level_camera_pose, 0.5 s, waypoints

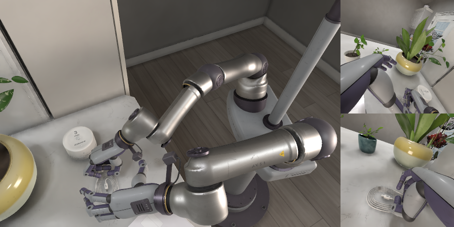R -195 822 360, -8 95 -30, -98 -12 -13, 1, tips 17 35 113, 25 68 114, 5 36 99, -11 31 89. L -117 602 260, -45 57 68, 83 -1 56, 106, tips 17 24 129, 30 -126 131, 5 -127 131, -19 -127 127. Camera 852, 3 79 61, 100 -3 0
R451705340492595470402488487001t500500500i500500500m500500500r500500500 L471651315455557568583499556106t500500500i500500500m500500500r500500500

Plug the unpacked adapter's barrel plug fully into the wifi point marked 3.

R453709332492595471402488487001r500500499 Li500501500
